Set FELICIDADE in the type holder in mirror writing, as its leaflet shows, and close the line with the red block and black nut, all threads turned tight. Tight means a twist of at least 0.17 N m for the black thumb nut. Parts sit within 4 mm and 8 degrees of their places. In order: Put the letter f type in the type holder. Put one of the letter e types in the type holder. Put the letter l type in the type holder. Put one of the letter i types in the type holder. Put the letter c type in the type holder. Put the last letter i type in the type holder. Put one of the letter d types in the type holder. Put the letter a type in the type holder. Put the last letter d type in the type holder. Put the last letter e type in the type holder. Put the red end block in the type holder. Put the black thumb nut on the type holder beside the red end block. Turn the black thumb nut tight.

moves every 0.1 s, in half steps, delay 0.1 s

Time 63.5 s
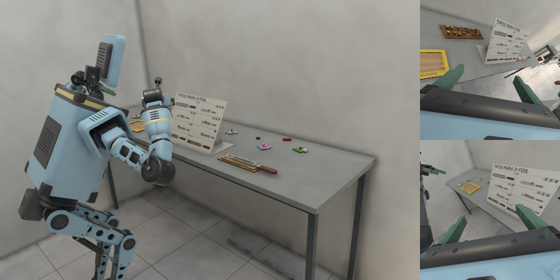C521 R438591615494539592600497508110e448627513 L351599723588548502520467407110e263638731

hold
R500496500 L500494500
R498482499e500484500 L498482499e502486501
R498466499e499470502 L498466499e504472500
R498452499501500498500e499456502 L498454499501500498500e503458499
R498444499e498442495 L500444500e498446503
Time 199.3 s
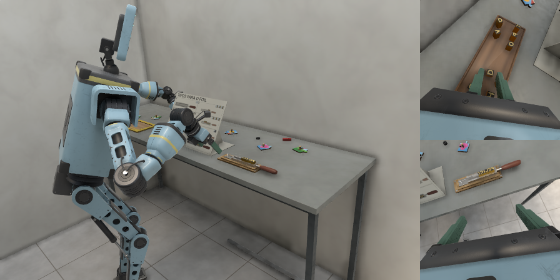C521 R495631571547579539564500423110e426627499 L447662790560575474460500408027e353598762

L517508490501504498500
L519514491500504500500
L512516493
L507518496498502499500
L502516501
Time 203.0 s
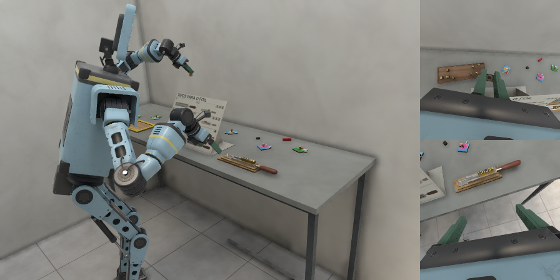C521 R495631571547579539564500423110e425627499 L467577740555575537556500417016e371556755

L499494496500498500500
hold
L500500500
hold
B500499500
B500497501
B500495503
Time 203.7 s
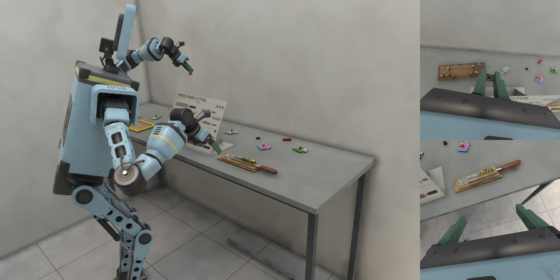C521 R495631571547579539564500423110e426627499 L467576739555575538557500418016e372556754

B500493504
B499491505
B499489506
B499487507
B499485508
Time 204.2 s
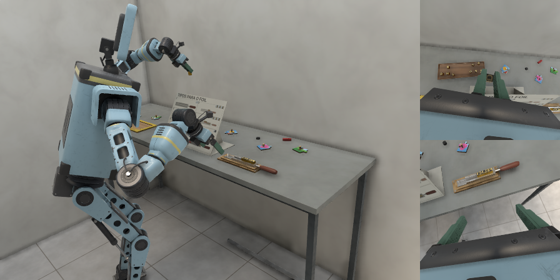C521 R498631568546579540565500424110e430627495 L466576736554575539559500419016e371556750

B499484509
B500482510
B500480510
B499478511
B498477513
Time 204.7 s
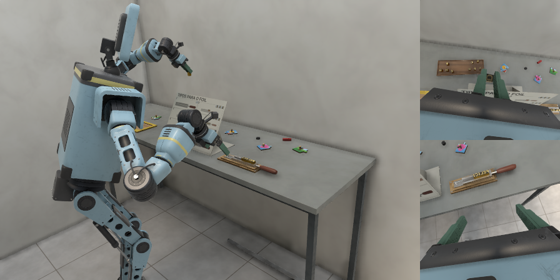C521 R504631564545579542568500427110e438627489 L466576731552575541562500421016e370556741

B499475514
B499473514
B499472515
L503500499 B499471516
B499469517
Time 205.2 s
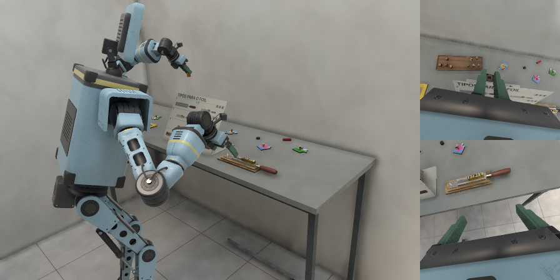C521 R512631559542579544572500431110e451627480 L465576723550575544566500425016e369556728

B498467517
B498466518
B499466519
B499465519
B499463520
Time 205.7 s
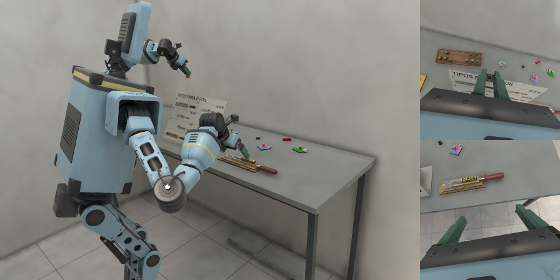C521 R523631552539579547577500436110e467627469 L465576713547575547571500430016e368556711

B498462520
B498462521
B499461521
B499460522
B499460522
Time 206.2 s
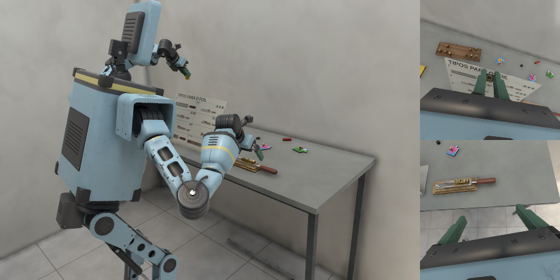C521 R536631546536579550581500442110e487627459 L465576702543575551576500435016e369556692

B498460522
B498459522
B498458522
B499459522
B499459522
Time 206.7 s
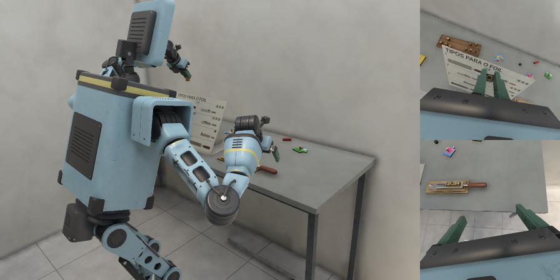C521 R550631540531579553586500449110e508627450 L467576689539575554581500442016e372556672

B499459522
B498459522
B498459522
B498459522
B499459522
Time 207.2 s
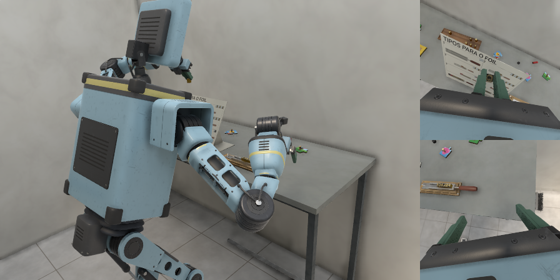C521 R565631536527579555590500456110e531627442 L469576678534575557586500449016e376556653

B499460522
B499461521
B498462521
B498463520
B498464519
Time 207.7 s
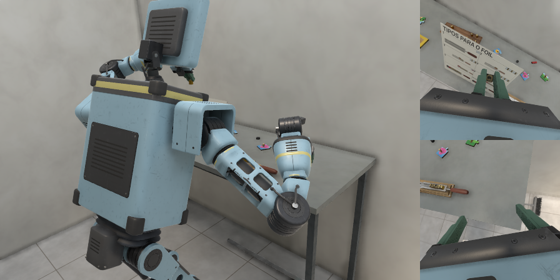C521 R579631533522579557593500464110e552627437 L472576667530575560590500456016e382556635

B499464519
B499465519
B499466518
B499468517
B499469517
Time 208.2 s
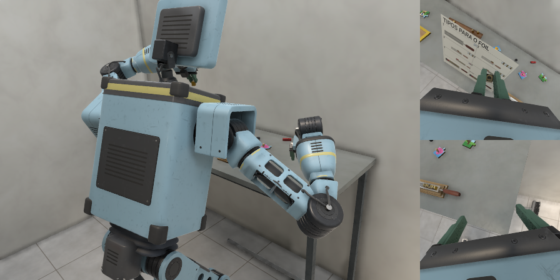C521 R592631532518579558595500470110e572627433 L476576658525575562592500462016e388556619

B498470516
B498472515
B499474514
B499475514
B499477513
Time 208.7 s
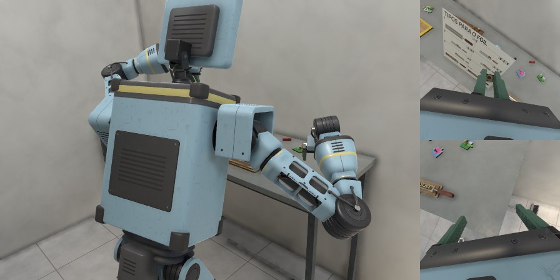C521 R602631531515579559597500475110e587627432 L479576650522575563594500467016e393556607

B499478512
B499480511
B499482510
B499484508
B500485507
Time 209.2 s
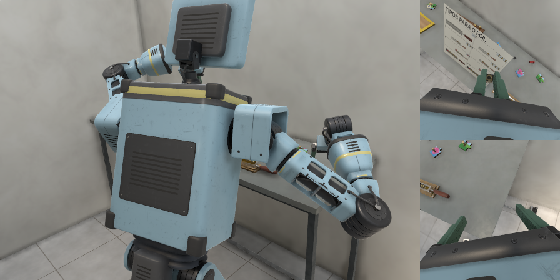C521 R609631531513579560598500479110e598627431 L482576645519575564596500471016e398556598

B500487507
B499490506
B499492505
B500493504
B500495503
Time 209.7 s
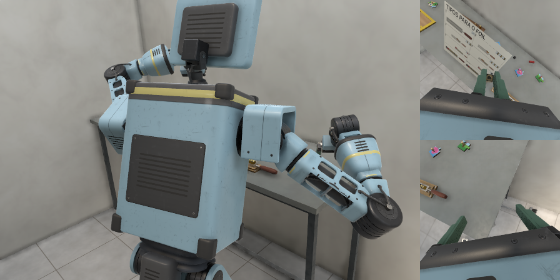C521 R612631531512579560598500481110e604627431 L483576643518575564596500473016e400556594

hold
hold
hold
hold
hold
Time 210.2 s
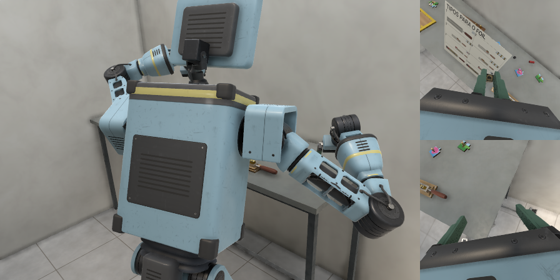C521 R613631531511579560598500481110e605627431 L483576642518575564596500473016e400556594

L511514495500494500500
L519532489500486500500
L530554483500478500500
L540568476500472500500
L546580472500468500500
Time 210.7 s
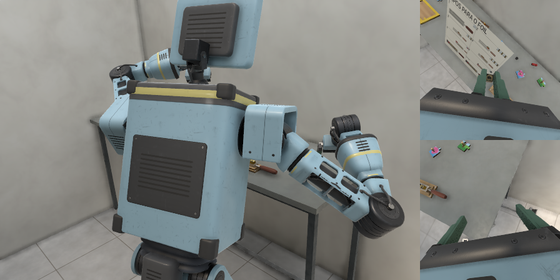C521 R613631531511579560598500481110e605627431 L489587639508575566599500488016e409557597

L549584472500466500500
L549586472500466500500e593514517
L551586471500466500500
L549584470500466500500
L550586470500466500500
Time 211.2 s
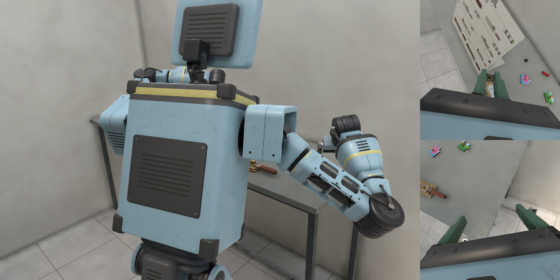C521 R613631531511579560598500481110e605627431 L502610631487575565598500519016e433563601

L550588470500466500500e601526494
L550588470500466500500e603510483
L550584470500466500500e604518477
L550586470499466498500e596544476
L548586471499466498500
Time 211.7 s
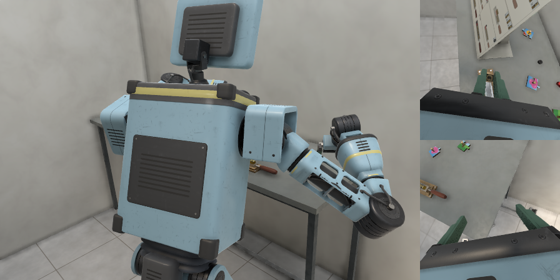C521 R613631531511579560598500481110e605627431 L516633623467575558587500550016e460571597

L546580475500470500500
L538570478500476500500
L529556482500482500500
L520550486500484500500
L516548488500488500500
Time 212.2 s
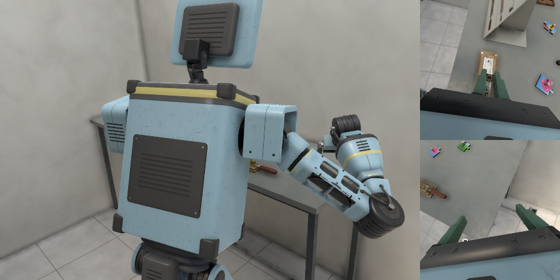C521 R613631531511579560598500481110e605627431 L525651618454575549573500568016e477586589

L513544493499492498500
L509538496
L503522498500498500500
hold
L500500500
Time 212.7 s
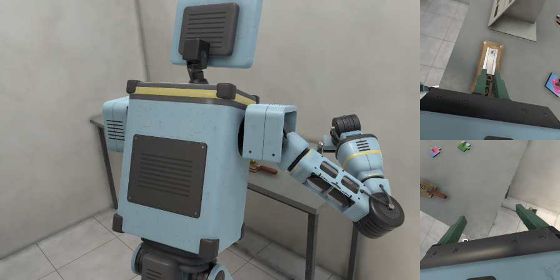C521 R613631531511579560598500481110e605627431 L527659616453575547570500571016e480592586

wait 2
L500504500
L500508497
L502512496502502499500
L502510496
L500510497
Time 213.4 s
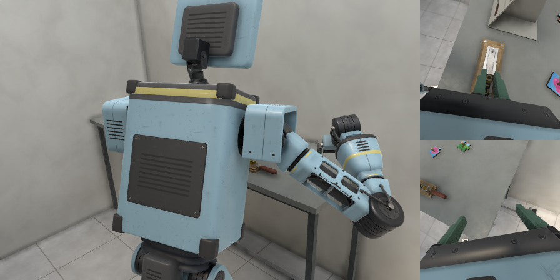C521 R613631531511579560598500481110e605627431 L527661616453575547571500570016e480593586

L500510497
L503512498
L503512498
L502510499
L502508499
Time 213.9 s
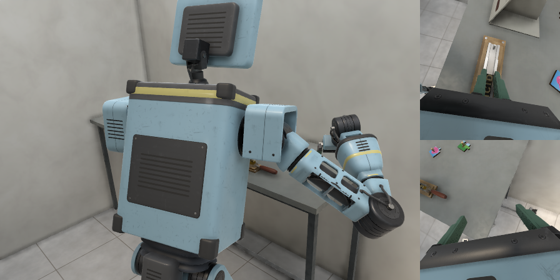C521 R613631531511579560598500481110e605627431 L527664615453575548571500570016e481595585

L502506499
hold
hold
L502502499499500498511
hold
